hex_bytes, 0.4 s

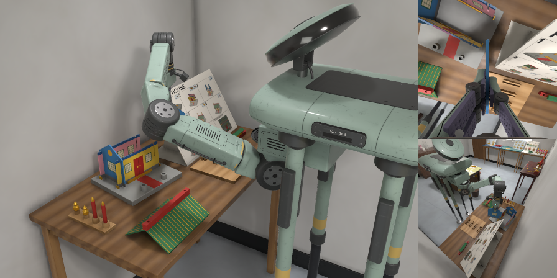R -160 632 1492, 0 100 -1, 25 1 97, 3. Base. Camera 893, -1 45 89, 100 1 0

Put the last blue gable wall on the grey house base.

AFF73D7487EB806B8BFFD800800800
